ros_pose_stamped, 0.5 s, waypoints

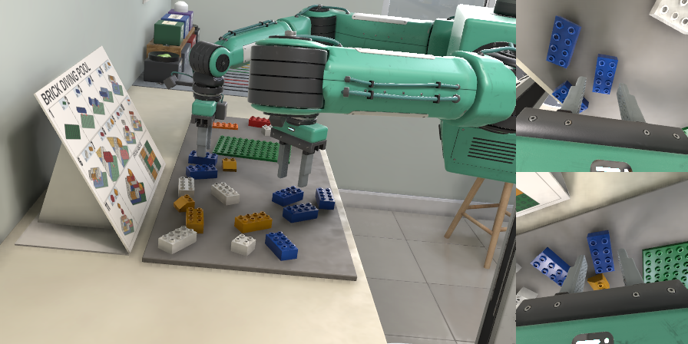R 653 21 48, 0 -1 -100, 15 -99 1, 46. L 417 139 66, 0 0 -100, 86 -50 0, 46. Base. Camera 239 1287 523, 20 -91 -37, -96 -25 10
right_pose: {position: {x: 0.6526, y: 0.0215, z: 0.0479}, orientation: {x: 0.997, y: 0.074, z: -0.002, w: 0.004}}
right_gripper: {position: 0.0458}
left_pose: {position: {x: 0.4173, y: 0.1390, z: 0.0662}, orientation: {x: 0.867, y: 0.499, z: 0.001, w: 0.002}}
left_gripper: {position: 0.0462}
base: {forward: 0.0000, left: 0.0000, turn_left: 0.000}

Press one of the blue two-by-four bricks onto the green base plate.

right_pose: {position: {x: 0.6530, y: 0.0207, z: 0.0290}, orientation: {x: 0.997, y: 0.074, z: -0.003, w: 0.004}}
right_gripper: {position: 0.0058}
left_pose: {position: {x: 0.4174, y: 0.1385, z: 0.0662}, orientation: {x: 0.867, y: 0.499, z: 0.001, w: 0.002}}
base: {forward: 0.0000, left: -0.0001, turn_left: 0.000}
